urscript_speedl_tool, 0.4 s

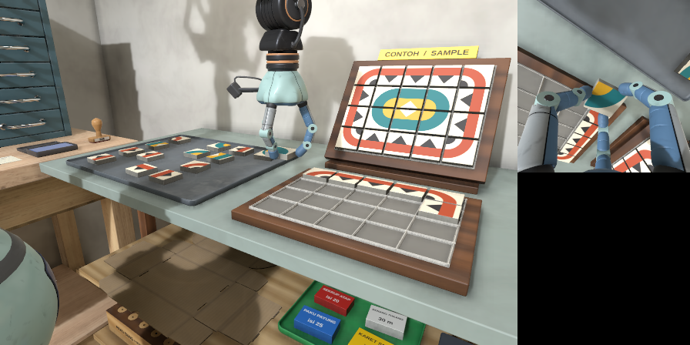R 43 158 618, 0 100 1, 55 -1 83, 47, tips 0 -27 145, 29 16 146, -30 16 146. Base. Camera 229, 0 31 95, 100 1 0

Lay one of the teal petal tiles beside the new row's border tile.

speedl(in_tool([-0.240, -0.039, 0.006, 0.01, -0.01, 0.04]), a=5)
rq_move(197)
set_thumb([0.000, -0.002, 0.003])
set_index([-0.002, 0.003, -0.002])
set_middle([0.003, 0.001, -0.002])
set_base([0.000, 0.000, 0.000])
